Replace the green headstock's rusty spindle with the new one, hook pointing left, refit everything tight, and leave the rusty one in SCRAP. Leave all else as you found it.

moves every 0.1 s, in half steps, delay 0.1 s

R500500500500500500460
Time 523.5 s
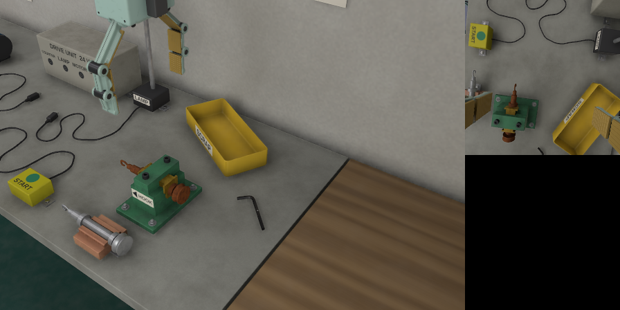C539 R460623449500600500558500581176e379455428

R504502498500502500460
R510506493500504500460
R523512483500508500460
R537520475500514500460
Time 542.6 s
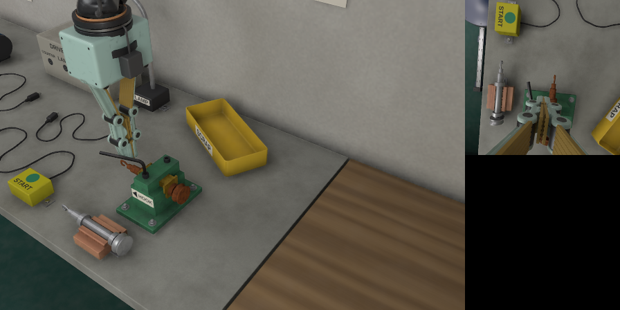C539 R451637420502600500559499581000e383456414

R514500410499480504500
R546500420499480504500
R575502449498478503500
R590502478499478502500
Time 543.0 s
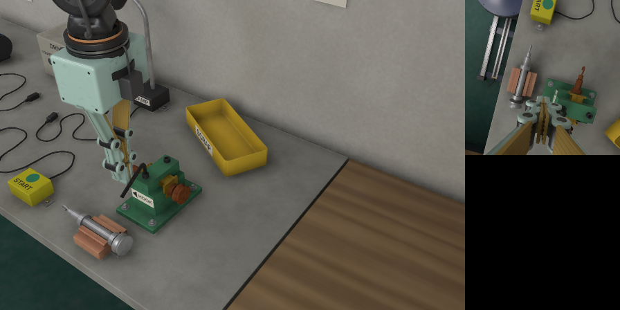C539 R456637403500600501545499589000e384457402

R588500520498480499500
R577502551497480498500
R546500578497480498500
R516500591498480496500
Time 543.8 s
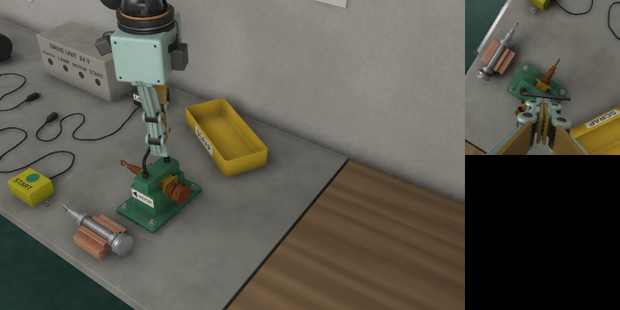C539 R466637425500600499515501599000e391464414

R422500480502480501500
R440500464502478504500
R464500462502478504500
R479500469500482503500
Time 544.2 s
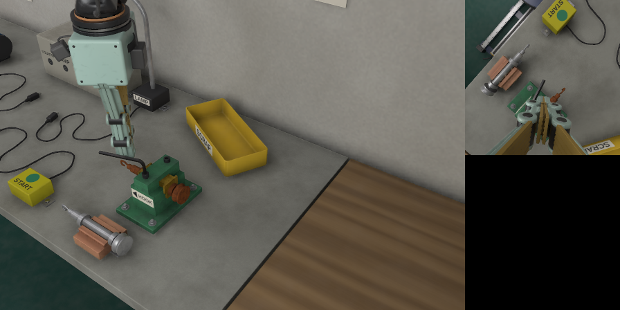C539 R451637421501600500499500600000e383456414

R491500483500488503500
hold
hold
hold
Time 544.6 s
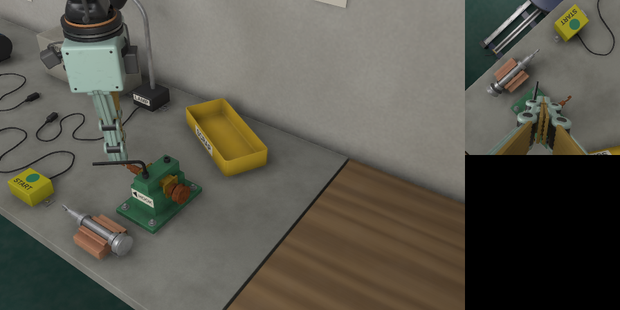C539 R449637418501600501492499600000e382455410

R500492500
R500482500
R500472500
R501472498500500500524
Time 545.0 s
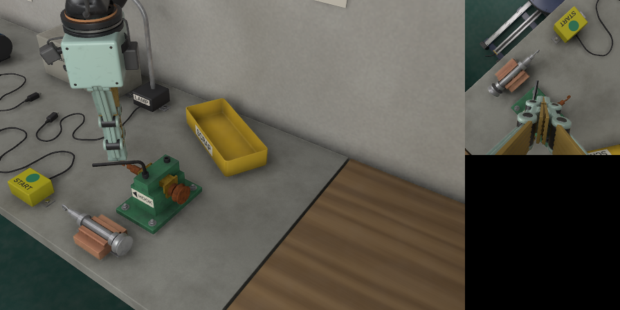C539 R449635418500600500492500600000e382454410

R512480491
R521492483
R529498479
R529500479
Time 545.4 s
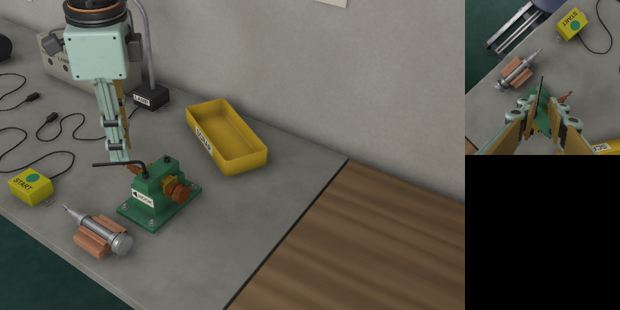C539 R452631415500600500492500600024e380453409

R518500486
hold
R500498500
hold
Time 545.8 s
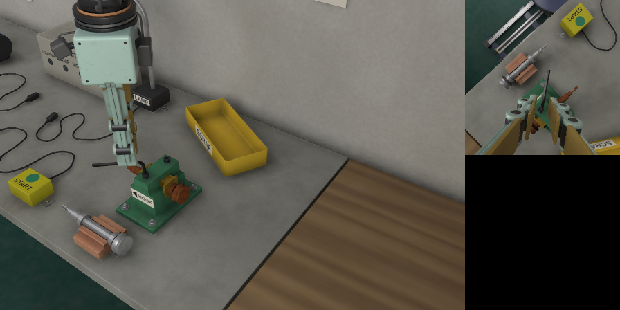C539 R455631413500600501492499600024e382454407

R501502498
R500510500500504500500
R500518500500506500500
R500522503500506500500
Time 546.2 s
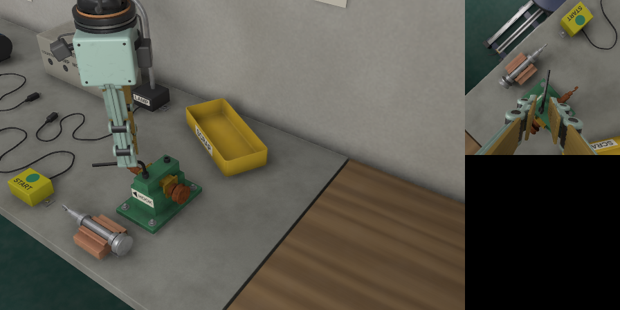C539 R455632413500600500494500600024e382455407

R500520503500504500500
R499514502
R498506499498502499500
hold
